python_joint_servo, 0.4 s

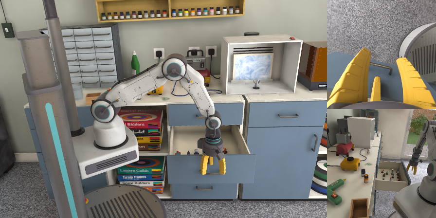R joints 36 55 99 26 -125, 419 -263 267, 1 0 -100, -100 3 -1, 70. Torso joints 252. Camera -201 -1026 987, 42 82 -40, 88 -48 -5
arm.servo_j([0.632, 0.952, 1.734, 0.448, -2.174])
arm.gripper.move(0.070)
torso.move(0.252)

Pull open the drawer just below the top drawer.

arm.servo_j([0.549, 0.730, 1.813, 0.538, -2.090])
arm.gripper.move(0.100)
